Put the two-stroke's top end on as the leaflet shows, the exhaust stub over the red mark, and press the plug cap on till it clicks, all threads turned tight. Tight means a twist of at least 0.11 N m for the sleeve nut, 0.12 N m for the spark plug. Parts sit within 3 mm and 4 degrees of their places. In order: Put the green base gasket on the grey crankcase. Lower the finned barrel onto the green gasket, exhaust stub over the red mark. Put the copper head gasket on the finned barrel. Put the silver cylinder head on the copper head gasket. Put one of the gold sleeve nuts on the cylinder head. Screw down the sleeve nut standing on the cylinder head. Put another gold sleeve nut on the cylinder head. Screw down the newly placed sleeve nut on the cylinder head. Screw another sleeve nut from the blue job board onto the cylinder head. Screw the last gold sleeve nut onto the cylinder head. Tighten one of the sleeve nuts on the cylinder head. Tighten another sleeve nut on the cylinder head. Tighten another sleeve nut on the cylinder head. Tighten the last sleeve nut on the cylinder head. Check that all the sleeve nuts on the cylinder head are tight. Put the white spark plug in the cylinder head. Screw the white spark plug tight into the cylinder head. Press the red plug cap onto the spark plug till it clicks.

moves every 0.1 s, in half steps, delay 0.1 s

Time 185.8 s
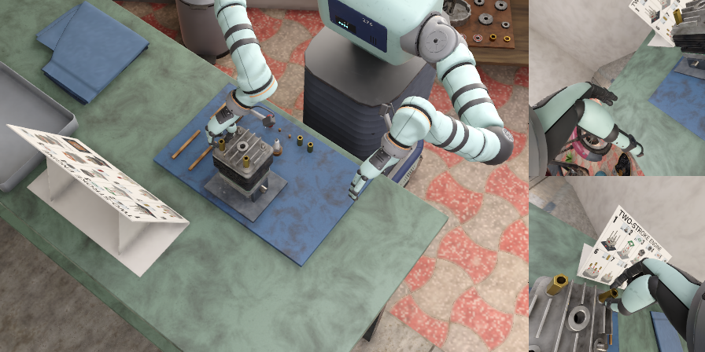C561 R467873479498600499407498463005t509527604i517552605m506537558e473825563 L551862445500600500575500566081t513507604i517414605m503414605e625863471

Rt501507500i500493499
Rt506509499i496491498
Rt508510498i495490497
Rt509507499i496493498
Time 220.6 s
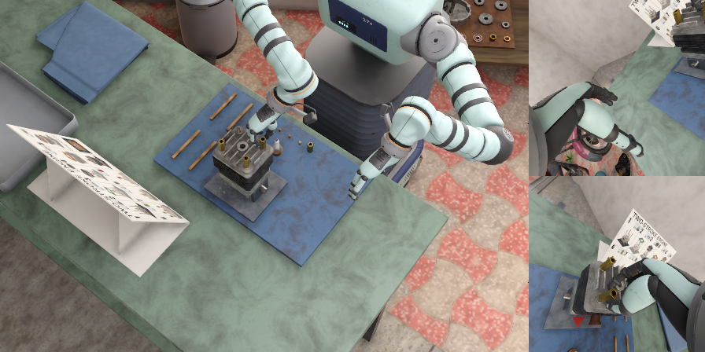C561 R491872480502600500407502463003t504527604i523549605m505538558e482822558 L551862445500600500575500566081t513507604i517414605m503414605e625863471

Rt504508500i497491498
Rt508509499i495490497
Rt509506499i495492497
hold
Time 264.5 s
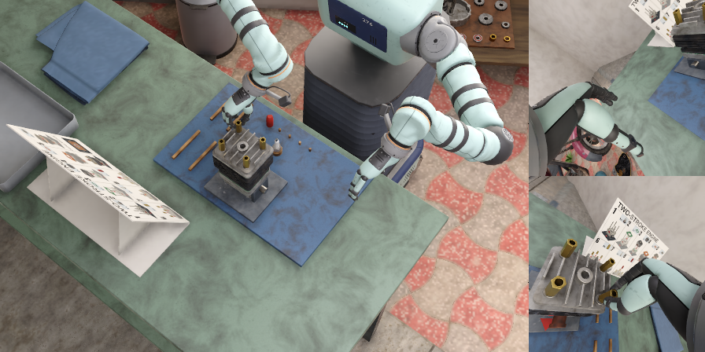C561 R476872492499600499407499463006t513526604i513550605m505538559e469819570 L550862445500600500575500566081t513507604i517414605m503414605e625863471

Rt494500500i505499500
Rt491503500i508497500
Rt491505500i508495500
Rt496506500i504494499
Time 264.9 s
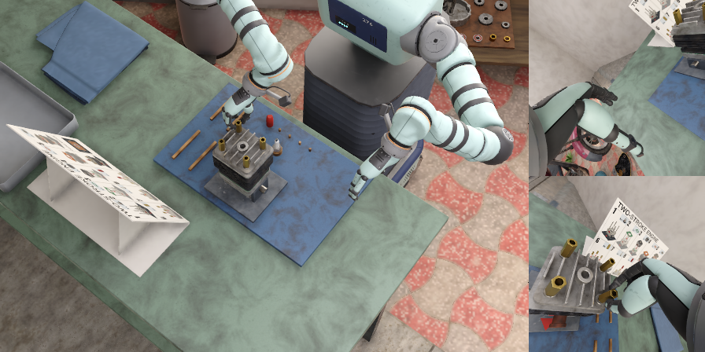C561 R476872492499600499407499463006t508526603i518551605m505538559e469819570 L551862445500600500575500566081t513507604i517414605m503414605e625863471

Rt502508499i499492498
Rt507509499i495490498
Rt508510498i495490497
Rt509507499i496492497
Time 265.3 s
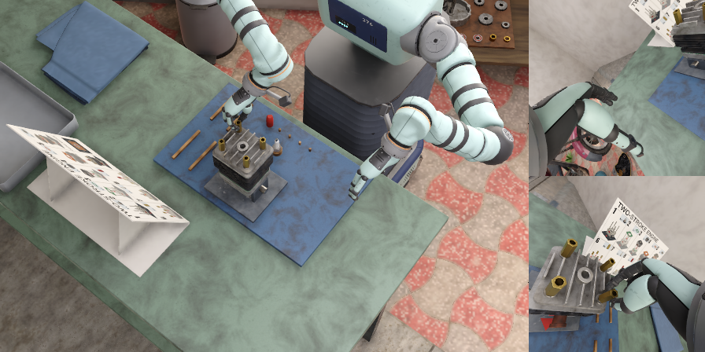C561 R476872492499600499407499463000t504531603i521545605m505538559e469819570 L551862445500600500575500566081t513507604i517414605m503414605e625863471

Ri497492497
Rt509508498
Ri498491496
Rt508509497i497490496
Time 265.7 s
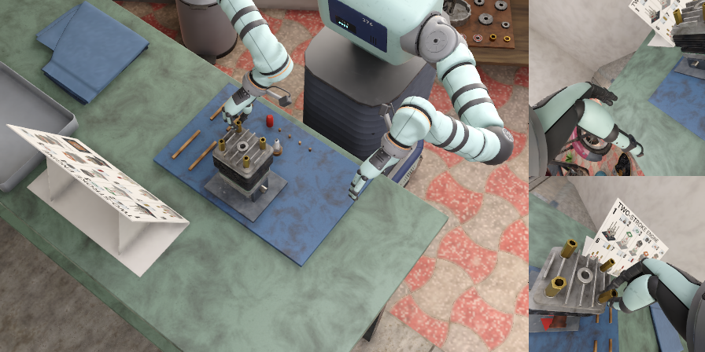C561 R476871492499600499407499463001t507529604i518547606m505538559e469819570 L551862445500600500575500566081t513507604i517414605m503414605e625863471

Rt508510496i497490495
hold
hold
Ri501489496
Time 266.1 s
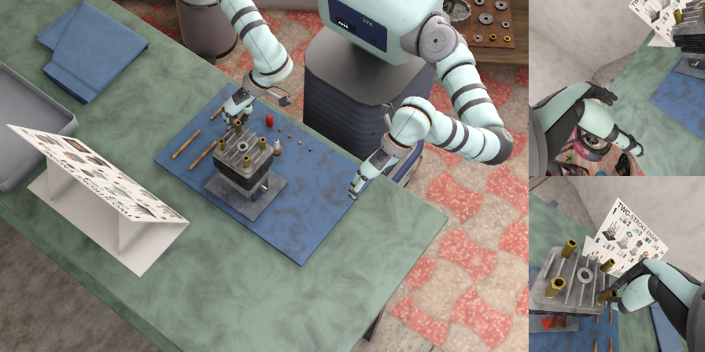C561 R476872492499600499407499463003t512528604i514549605m505538559e469819570 L550862445500600500575500566081t513507604i517414605m503414605e625863471

Rt502500499i500500499
Rt501497499i500502499
Rt500497499
Rt496499500i504500500
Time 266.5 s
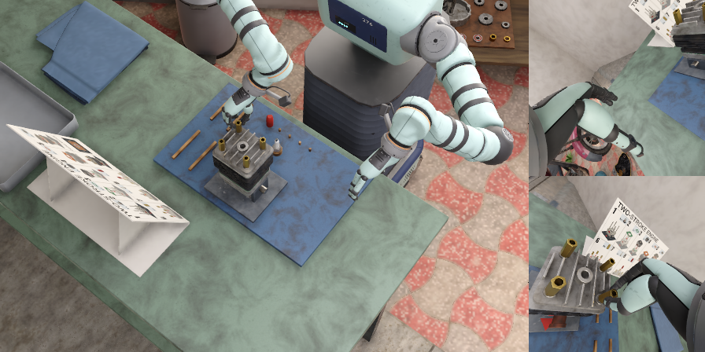C561 R476872492499600499407499463005t513526604i513550605m505538559e469819570 L550862445500600500575500566081t513507604i517414605m503414605e625863471

Rt492502500i507498500
Rt491505500i509495500
Rt494506500i506494500
Rt500507500i501493499
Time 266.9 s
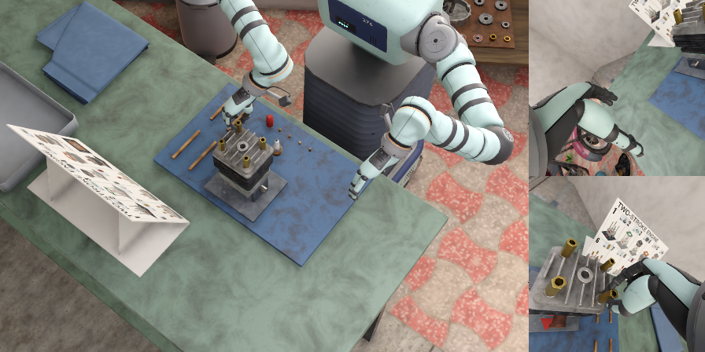C561 R476872492499600499407499463005t506526603i520550605m505538559e469819570 L551862445500600500575500566081t513507604i517414605m503414605e625863471

Rt505509499i496491498
Rt508510498i495490496
Rt509507499i496492497
Ri496493497
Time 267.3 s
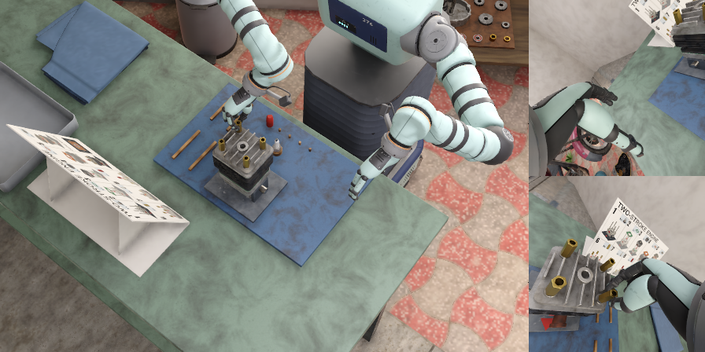C561 R476872492499600499407499463000t505530604i521545605m505538559e469819570 L551862445500600500575500566081t513507604i517414605m503414605e625863471

Rt509507498
Rt509508497
Rt508509497i497491496
hold
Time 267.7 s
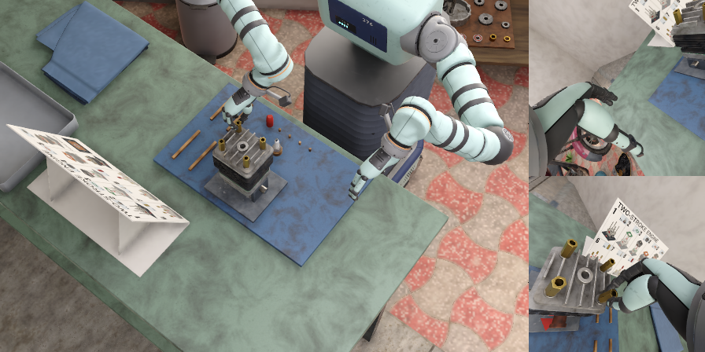C561 R476872492499600499407499463002t508528604i518547606m505538559e469819570 L550862445500600500575500566081t513507604i517414605m503414605e625863471

Rt507511497i497490496
Rt506511496
hold
Rt502501499i500498499
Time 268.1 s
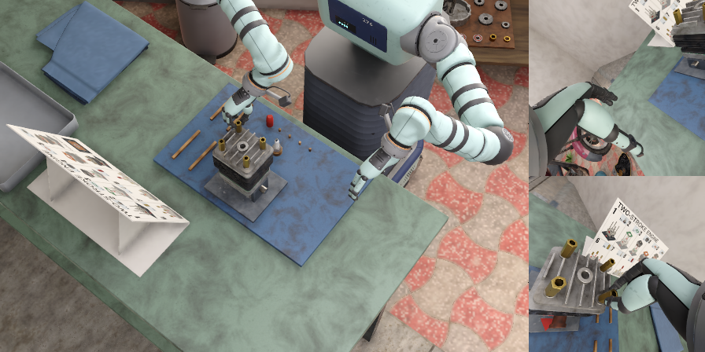C561 R476872492499600499407499463003t512528604i514549606m505538559e469819570 L550862445500600500575500566081t513507604i517414605m503414605e625863471

Rt501498499i500502499
Rt500497499
Rt497499499i502501499
Rt493501500i506499500
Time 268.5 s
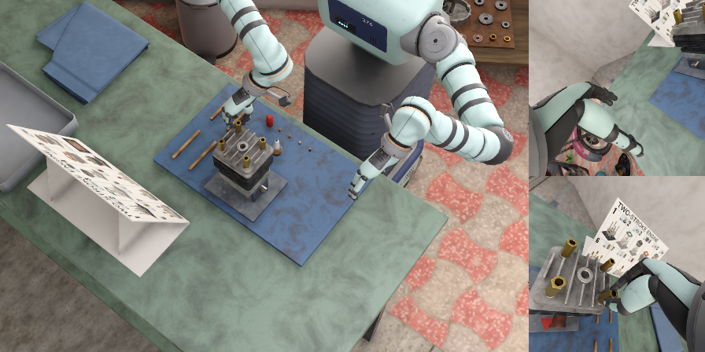C561 R476872492499600499407499463007t513525603i513551605m505538559e469819570 L550862445500600500575500566081t513507604i517414605m503414605e625863471

Rt491504500i509496500
Rt492505500i508495500
Rt497506500i503493499
Rt504508499i498492498
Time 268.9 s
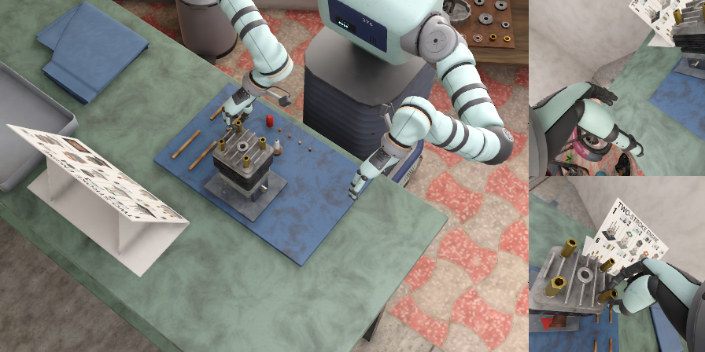C561 R476872492499600499407499463003t504527603i522549605m505538559e469819570 L551862445500600500575500566081t513507604i517414605m503414605e625863471

Rt508510498i495490497
Rt509507499i495492498
hold
Rt509507499i497492497
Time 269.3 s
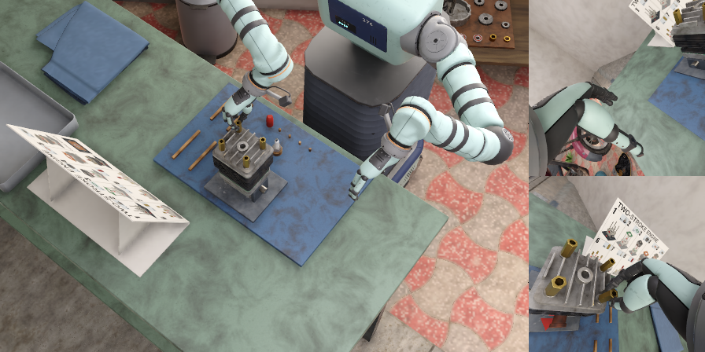C561 R476872492499600499407499463000t505531604i521546605m505538559e469819570 L551862445500600500575500566081t513507604i517414605m503414605e625863471

Rt508508498i497492496
Rt508509497i497491496
Rt508509496
Rt508510496i498490496
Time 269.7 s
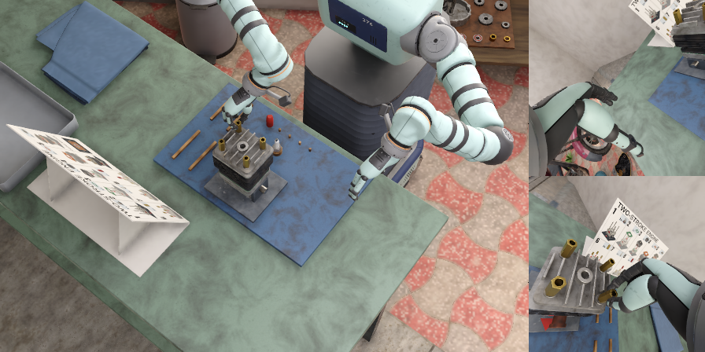C561 R476872492499600499407499463002t508528604i517548606m505538559e469819570 L550862445500600500575500566081t513507604i517414605m503414605e625863471

Rt507511496
hold
Rt503502499i498498499
Rt502499499i498501499
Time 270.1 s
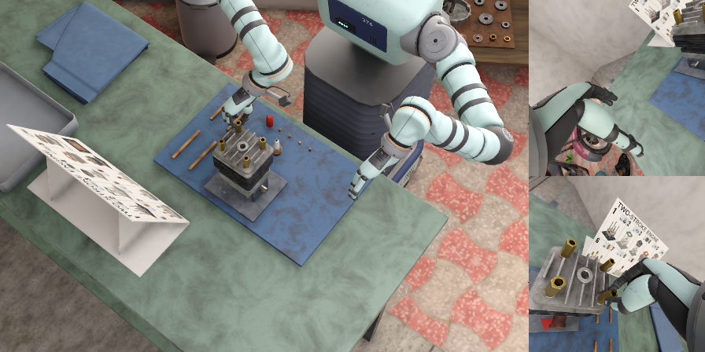C561 R476872492499600499407499463003t511528604i515549606m505538559e469819570 L550862445500600500575500566081t513507604i517414605m503414605e625863471

Rt502497499i498502498
Rt500498500i501501499
R500498504t496500500i505500500
Rt491503500i508497500
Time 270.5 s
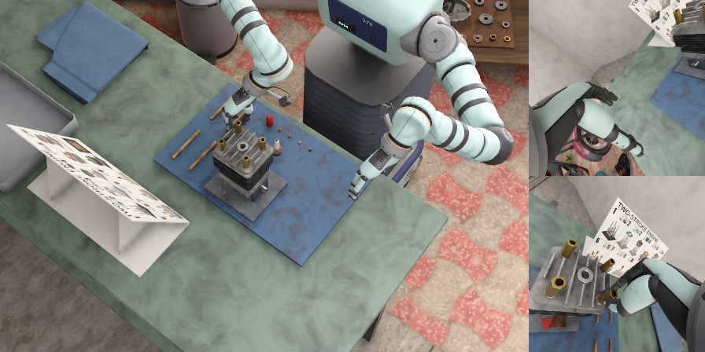C561 R476872492499600499407499463007t513525603i514551605m505538559e469820570 L550862445500600500575500566081t513507604i517414605m503414605e625863471

Rt490505500i508495500
Rt495506499i505494499
Rt501507499i499493498
Rt507509499i496491498
